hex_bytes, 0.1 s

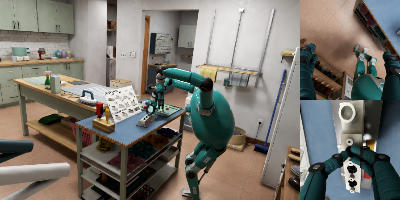R 38 702 1836, -26 96 10, 91 28 -32, 3, tips 0 -11 146, 12 10 147, -12 9 147. L 91 441 1355, 0 100 1, -19 -1 98, 126, tips 0 75 145, 12 -74 147, -12 -74 147. Base. Camera 1597, 2 29 96, 100 -7 0

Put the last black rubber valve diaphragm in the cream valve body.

7FE8008147EB7F4802FFF800800800800800800800800800800800800800800800000800800800800800800800800800800800800
